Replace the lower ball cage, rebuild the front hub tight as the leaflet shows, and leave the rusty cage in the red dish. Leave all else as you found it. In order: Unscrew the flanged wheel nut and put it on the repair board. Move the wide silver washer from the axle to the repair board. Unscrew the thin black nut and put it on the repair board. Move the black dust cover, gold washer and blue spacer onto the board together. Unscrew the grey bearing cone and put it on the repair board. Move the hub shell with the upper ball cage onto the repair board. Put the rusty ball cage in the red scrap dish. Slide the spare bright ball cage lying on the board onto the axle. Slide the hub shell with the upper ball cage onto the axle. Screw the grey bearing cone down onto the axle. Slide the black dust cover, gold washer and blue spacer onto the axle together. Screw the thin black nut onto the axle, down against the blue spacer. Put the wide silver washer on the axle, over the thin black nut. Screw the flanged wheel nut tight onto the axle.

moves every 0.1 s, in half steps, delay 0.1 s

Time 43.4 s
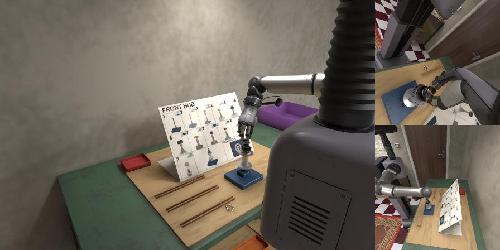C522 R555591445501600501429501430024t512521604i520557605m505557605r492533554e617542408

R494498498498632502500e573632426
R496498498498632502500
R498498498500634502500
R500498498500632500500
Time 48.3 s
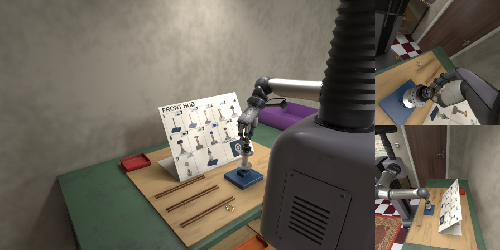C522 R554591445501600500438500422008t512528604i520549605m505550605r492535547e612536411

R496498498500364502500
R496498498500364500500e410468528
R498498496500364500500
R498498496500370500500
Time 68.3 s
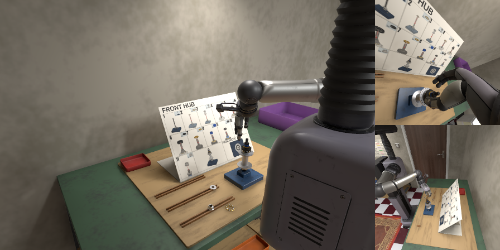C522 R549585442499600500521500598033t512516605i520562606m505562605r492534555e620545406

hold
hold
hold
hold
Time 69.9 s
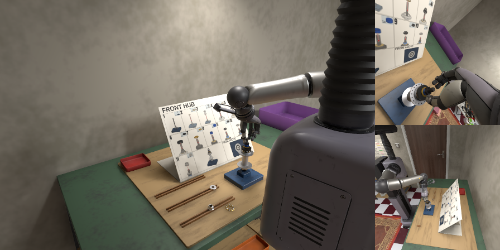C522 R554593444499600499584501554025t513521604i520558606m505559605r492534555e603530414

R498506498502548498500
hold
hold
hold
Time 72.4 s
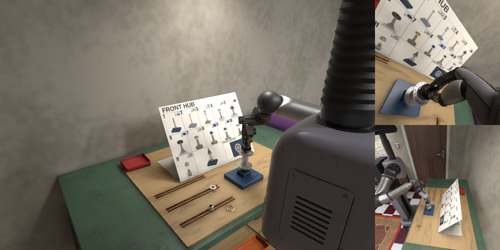C522 R555595445501600499464501593008t511529604i520551606m505548605r492534549e629570390

R498500500500360502500
R496500500500358502500e490484523
R496498500500358502500r500501499
R496498498498358502500
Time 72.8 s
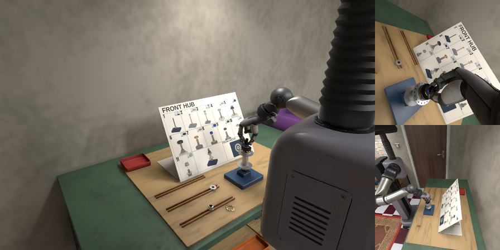C522 R554595445501600500407501537008t511529604i520551606m505547604r492535548e629569392

R496498498498358502500
R496498496498358502500
R498498496498358500500
R498498496498360500500m500495498e395334579
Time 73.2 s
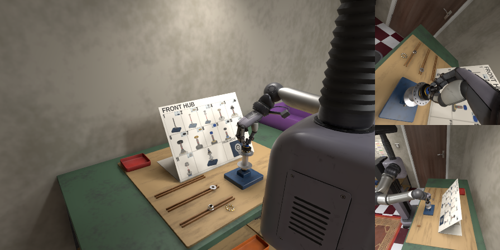C522 R554595445500600501410500457008t511528604i520550606m505547604r492536547e621549405

R498498496498360500500
R498498496498360500500
R498498494498358500500
R498498494498358498500
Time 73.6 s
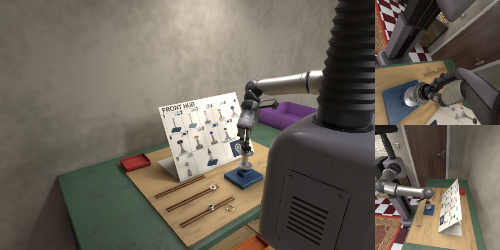C522 R554595445500600501469501405008t511528604i520551606m505547605r492536547e602531415

R498498494498358498500
R500498494498358498500
R500498496498382498500t505519493
R500498496498426498500
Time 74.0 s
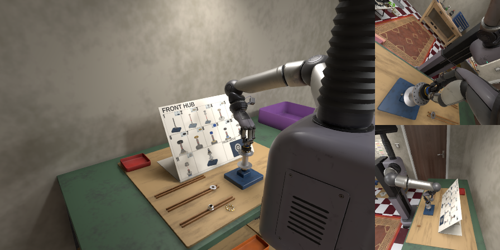C522 R554595444499600500549501413008t511528604i520551606m505547604r492536547e590526417

hold
Rt504518494m500497499
Rt503516494i498487495m500498499
Rt503518494m500497499
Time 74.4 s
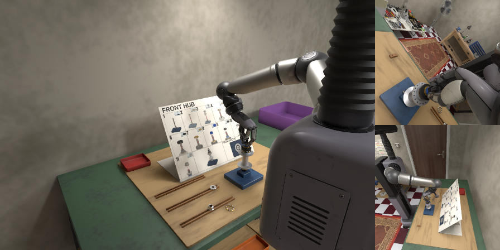C522 R554595444500600499568499426008t512528605i520551606m505547604r492536547e589525417

Rt503514495i498490496m500497499
Rt501505499i499497499m500499500
R500500498502508500500t500499500i500501500m500501500
R500500498502544500500t500498500i500502500m500502500e514514501
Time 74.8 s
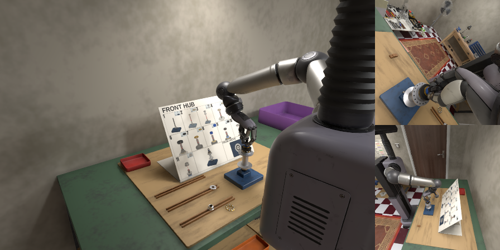C522 R554595444500600500567499426010t512527605i520551606m505547605r492536547e589525417

R500500500502586500500t501497500i500503500m500503500
R500500502500618502500t501496500i499504500m500504500
R500498502500632502500t501493500i500507500m500510500r500499504
R500496500500636502500m500510500r500498505
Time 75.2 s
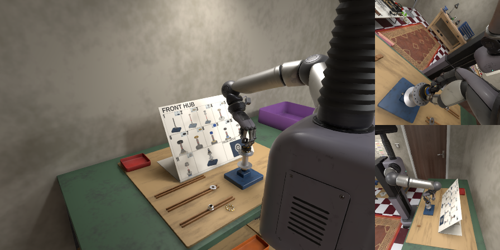C522 R554595445500600501525501403018t512523605i520555606m505552605r492536547e595528417

R500498498500636500500t500498500i500503499r500498506
R500498498498636500500i500500499m500502500r500499505
R500498498498636500500m500499500
R498498498498636502500t500501500r500500502e618638437
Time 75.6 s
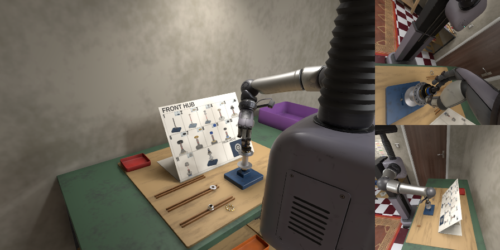C522 R554595445501600501448501414027t512519605i520558605m505560605r492534554e612535411

R496500496500636502500e601666424
R494498498500638502500r500500501
R502498500500640500500e555628415
R504496500500640500500
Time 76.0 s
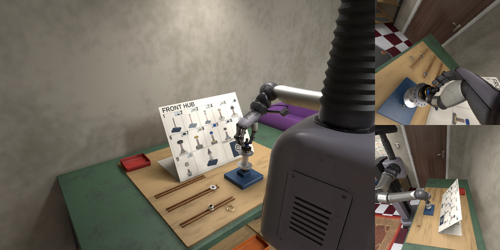C522 R554595445501600500403501476026t513520605i520558605m505559605r492534555e627561398

R504496500500638500500e530566434
R502496500500638502500
R500496500502638502500e512522471
R498498498502638502500
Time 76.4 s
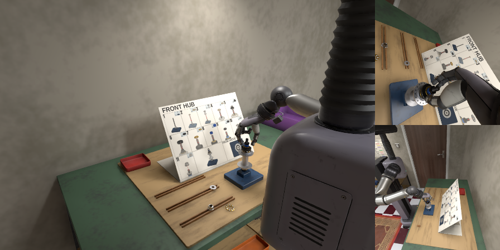C522 R555595445501600499416501554026t513520605i520558605m505559605r492534556e631569389

R498498498502636500500
R498498498502636500500
R498498500502638500500
R496498500502638500500
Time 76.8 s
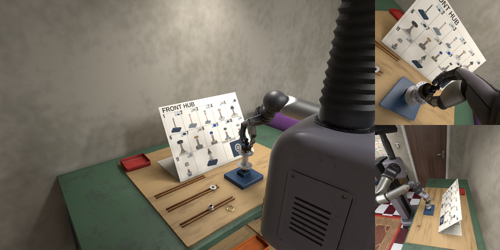C522 R555595444501600498478502598026t513520605i520558605m505559605r492534556e628561396

R496498500504638500500
R500496500504638498500e394336583
R500496498504640498500
R498494498502640498500
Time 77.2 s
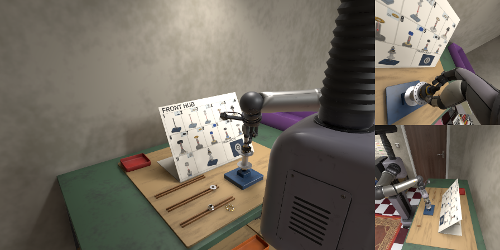C522 R555596444500600499555501584026t513520605i520558605m505559605r492534556e612536411

R494496496502630500500e392422533
R494496498502592500500
R496496498502550500500
hold
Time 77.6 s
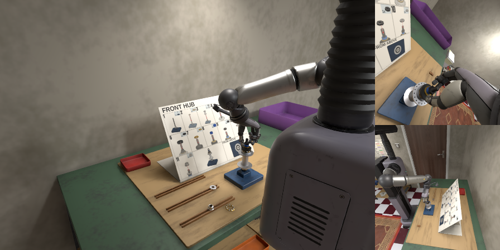C522 R554595444500600500595500531026t513520605i520558605m505559605r492534556e598526415

hold
hold
hold
Rt500506499i500496500m501496500
Re496490498
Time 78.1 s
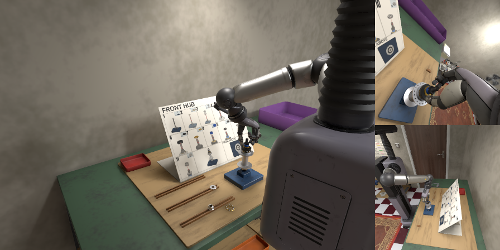C522 R554595444500600500596500527026t513520605i520558605m505558605r492534556e598526415

R500498500t500506500i500496500m500496500
R500498500i500495500m500495500e492482495
Rt500503500
Rt500498500i500495500m500495500
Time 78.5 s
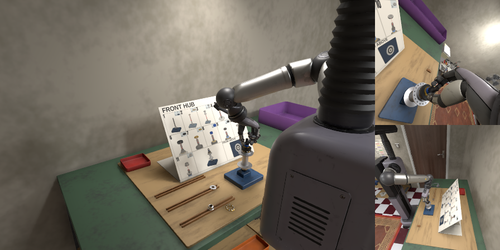C522 R554595444500600500596500527015t512526605i520553605m505553605r492534556e597523415

Ri500499500m500495500
R500500498500496500500m500495500
R498500498500472500500t501504499i500498499m500499499
R498498498500442500500t501509498i499495499m500498498r500500499
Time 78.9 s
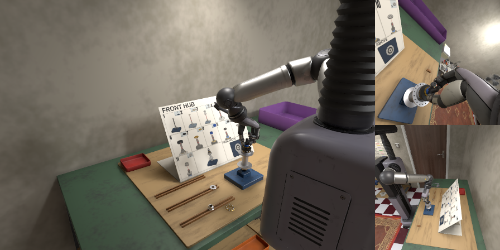C522 R554595444500600500596500528014t512524605i520551606m506548606r492534556e597523414

R498498500500408500500r500500497
R500498500500386500500t500508498m500497499e598560472
R500498498500382500500t501509498i499494498
R496498498500390500500t501511497m499496499r500500498
